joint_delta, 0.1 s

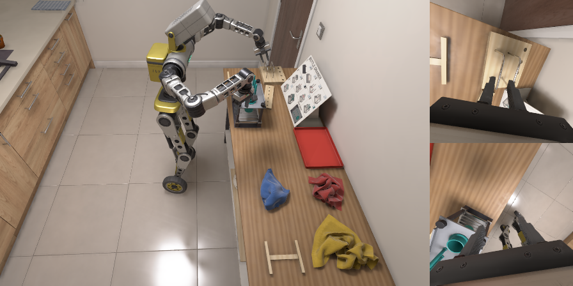R joints 103 54 -88 99 -80 102 82, 446 -262 262, 0 0 -100, -59 -81 0, 72. L joints 95 62 -102 80 80 -63 -55, 569 424 150, 39 9 -91, 89 21 40, 26. Torso joints 470. Base. Camera 443 -1363 1238, -8 65 -76, 99 15 3

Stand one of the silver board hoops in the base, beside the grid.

R507571513504495528356500 L495501500500493514504500
